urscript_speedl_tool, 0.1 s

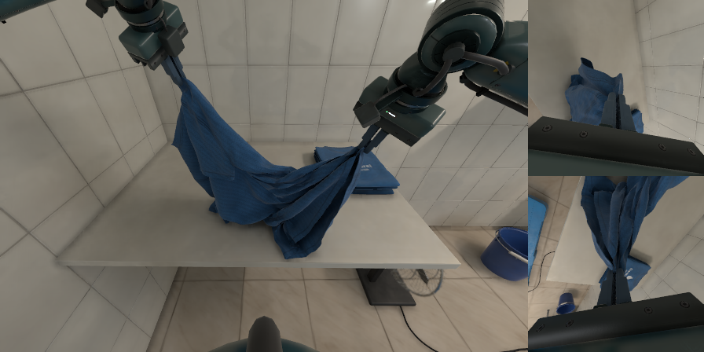R 214 179 354, 2 88 47, -69 -33 64, 3. L -196 72 485, -1 81 59, 46 -52 72, 4. Base. Head 0 36. Camera 1321, 0 59 81, 100 0 0

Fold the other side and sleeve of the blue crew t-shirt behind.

speedl(in_tool([-0.043, 0.029, -0.046, -0.10, -0.07, -0.39]), a=5) # right
rq_move(255) # right
speedl(in_tool([0.044, -0.010, -0.029, -0.13, 0.03, -0.15]), a=5) # left
rq_move(253) # left
set_base([0.000, 0.000, 0.00])
set_head([0.00, 0.00])
